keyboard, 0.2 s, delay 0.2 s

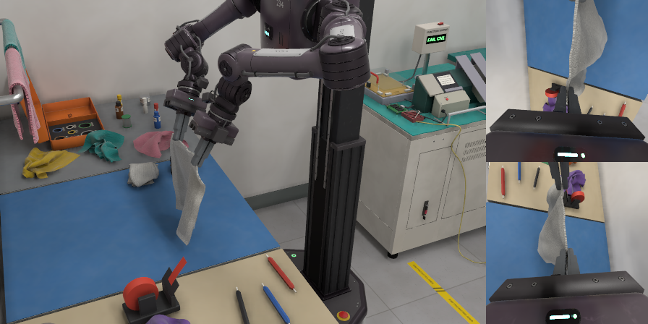R -182 685 1319, -21 76 -61, -79 -50 -36, 2. L -119 682 1180, -46 86 -20, 79 51 36, 2. Base. Camera 1744, 0 50 86, 100 1 0

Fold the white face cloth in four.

R> x2 L> x2
